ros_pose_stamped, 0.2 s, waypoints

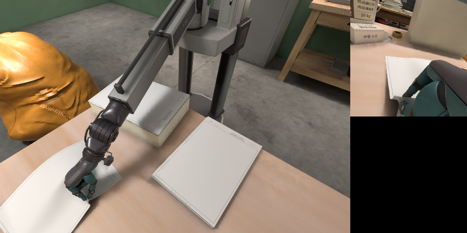R 928 245 36, 24 32 -92, 93 -36 12, 0, tips 15 37 121, 18 51 120, 7 32 70, -8 29 64, -17 31 57. Camera 903 603 656, -52 -43 -74, -64 77 0
pose: {position: {x: 0.9284, y: 0.2453, z: 0.0363}, orientation: {x: -0.802, y: -0.562, z: -0.193, w: 0.062}}
gripper: {position: 0.0000}
thumb: {thumb_x: 0.0153, thumb_y: 0.0373, thumb_z: 0.1214}
index: {index_x: 0.0179, index_y: 0.0514, index_z: 0.1198}
middle: {middle_x: 0.0069, middle_y: 0.0320, middle_z: 0.0700}
ring: {ring_x: -0.0076, ring_y: 0.0288, ring_z: 0.0642}
little: {little_x: -0.0170, little_y: 0.0308, little_z: 0.0566}

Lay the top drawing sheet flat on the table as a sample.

pose: {position: {x: 0.9274, y: 0.2515, z: 0.0179}, orientation: {x: -0.802, y: -0.562, z: -0.193, w: 0.063}}
thumb: {thumb_x: 0.0174, thumb_y: 0.0598, thumb_z: 0.1113}
index: {index_x: 0.0215, index_y: 0.0292, index_z: 0.1087}
middle: {middle_x: 0.0069, middle_y: 0.0320, middle_z: 0.0699}
ring: {ring_x: -0.0079, ring_y: 0.0283, ring_z: 0.0640}
little: {little_x: -0.0166, little_y: 0.0308, little_z: 0.0571}
